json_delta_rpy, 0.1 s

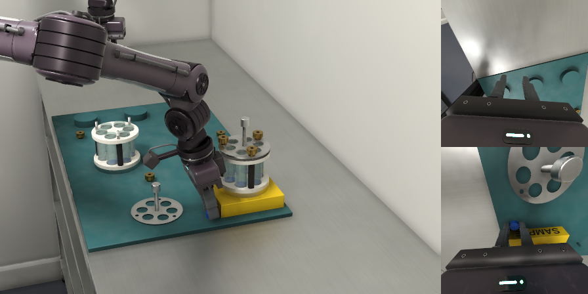R 536 -290 27, 21 -1 -98, 1 100 0, 21. L 448 334 131, 0 0 -100, 94 -34 0, 35. Base. Camera 173 -1420 748, 29 85 -44, 95 -32 0

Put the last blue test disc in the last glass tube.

{"right": {"grip": 0.10}}
